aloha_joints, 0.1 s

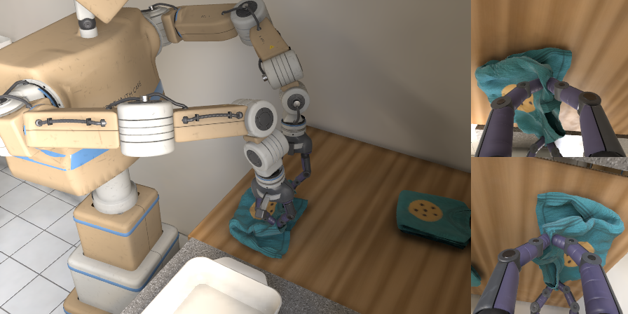R joints 103 1 -112 60 -63 23 -24, 498 -59 981, 8 22 -97, -100 4 -7, 0, tips 0 -5 147, 0 10 148. L joints 105 1 -116 65 -64 22 -16, 491 90 972, 8 -12 -99, 99 13 7, 0, tips 0 3 145, 0 -14 145. Torso joints 542. Base. Camera 700 -821 1720, -30 76 -58, 93 37 0
[1.832, 0.025, -2.026, 1.132, -1.111, 0.383, -0.275, 0.00, 0.000, 0.003, 0.145, 0.000, -0.014, 0.145, 1.795, 0.014, -1.949, 1.048, -1.094, 0.402, -0.412, 0.00, 0.000, -0.005, 0.147, 0.000, 0.010, 0.148, 0.542, 0.000, 0.000, 0.000]

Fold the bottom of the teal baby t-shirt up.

[1.867, 0.030, -2.056, 1.168, -1.083, 0.411, -0.265, 0.00, 0.000, -0.027, 0.123, 0.000, 0.031, 0.114, 1.793, 0.013, -1.950, 1.047, -1.093, 0.402, -0.413, 0.00, 0.000, 0.030, 0.121, 0.000, -0.039, 0.108, 0.543, 0.000, 0.000, 0.000]
